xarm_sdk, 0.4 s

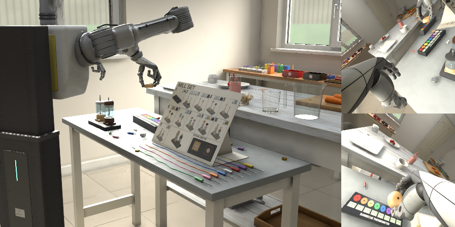R 580 -179 225, 0 0 -100, 67 -74 0, 42, tips 14 21 134, 26 79 135, 6 79 135, -11 47 60. L 702 235 221, -3 -1 -100, -53 85 0, 61, tips 12 -12 134, 25 -89 135, 7 -89 135, -11 -44 71. Base. Camera -1281 -1116 529, 89 39 -22, 40 -92 0
right.set_servo_cartesian([579.7, -178.6, 224.7, 180.0, 0.2, 42.2])
right.set_gripper_position(345)
right.move_thumb(13.7, 20.9, 134.1)
right.move_index(26.2, 79.0, 135.5)
right.move_middle(6.2, 79.3, 135.3)
right.move_ring(-10.7, 47.0, 60.1)
left.set_servo_cartesian([702.0, 234.7, 221.0, 179.8, -1.7, -147.7])
left.set_gripper_position(498)
left.move_thumb(12.3, -12.3, 134.1)
left.move_index(25.3, -89.3, 135.1)
left.move_middle(6.9, -89.3, 135.3)
left.move_ring(-10.7, -43.6, 71.1)
base.move(0.0, 0.0, 0.0)

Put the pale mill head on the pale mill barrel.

right.set_servo_cartesian([557.3, -56.0, 217.0, 180.3, 0.2, 54.8])
right.set_gripper_position(224)
right.move_thumb(11.7, 35.8, 131.1)
right.move_index(25.2, 72.0, 134.5)
right.move_middle(7.2, 71.3, 133.3)
right.move_ring(-10.6, 47.1, 60.1)
left.set_servo_cartesian([701.8, 235.0, 221.1, 179.8, -1.7, -147.7])
left.move_thumb(12.1, -12.5, 134.1)
left.move_middle(6.9, -89.2, 135.4)
left.move_ring(-10.7, -43.5, 71.2)
base.move(0.0, 0.1, 0.0)
